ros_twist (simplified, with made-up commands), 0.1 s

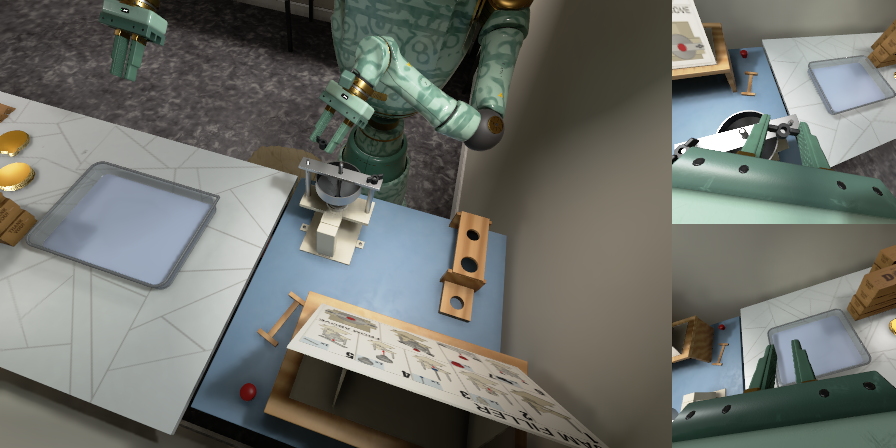R 617 -409 435, 76 3 -65, 3 -100 -1, 22. L 505 -20 319, 69 -26 -67, -36 -93 -1, 39. Base. Camera 1012 208 875, -49 -17 -85, -41 91 5

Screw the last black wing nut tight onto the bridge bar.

right_twist: {linear: {x: 0.000, y: 0.000, z: 0.000}, angular: {x: 0.00, y: 0.00, z: 0.00}}
right_gripper: {position: 0.022}
left_twist: {linear: {x: -0.028, y: -0.041, z: -0.011}, angular: {x: -0.03, y: 0.02, z: -0.07}}
left_gripper: {position: 0.001}
cmd_vel: {linear: {x: 0.000, y: 0.000}, angular: {z: 0.00}}
